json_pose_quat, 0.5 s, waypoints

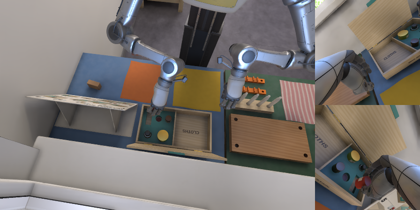R 545 -97 119, 6 -34 -94, 98 18 0, 22, tips 16 32 133, 27 72 136, 7 69 135, -11 64 132. L 413 206 154, 0 0 -100, -98 -20 0, 26, tips 15 -29 134, 25 -71 135, 6 -72 135, -11 -73 131. Base. Camera 876 33 926, -39 -14 -91, -34 94 1
{"right": {"position": [0.545, -0.097, 0.119], "rotation": [0.137, 0.630, 0.756, -0.113], "gripper": 0.022, "thumb": [0.016, 0.032, 0.133], "index": [0.027, 0.072, 0.136], "middle": [0.007, 0.069, 0.135], "ring": [-0.011, 0.064, 0.132]}, "left": {"position": [0.413, 0.206, 0.154], "rotation": [0.002, 0.774, -0.634, 0.001], "gripper": 0.026, "thumb": [0.015, -0.029, 0.134], "index": [0.025, -0.071, 0.135], "middle": [0.006, -0.072, 0.135], "ring": [-0.011, -0.073, 0.131]}, "base": [0.000, 0.000, 0.000]}

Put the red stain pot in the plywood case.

{"right": {"position": [0.556, -0.066, 0.075], "rotation": [0.138, 0.622, 0.763, -0.108], "gripper": 0.007, "thumb": [0.020, 0.067, 0.119], "index": [0.022, 0.046, 0.126], "middle": [0.006, 0.058, 0.130]}, "left": {"index": [0.025, -0.072, 0.135]}}
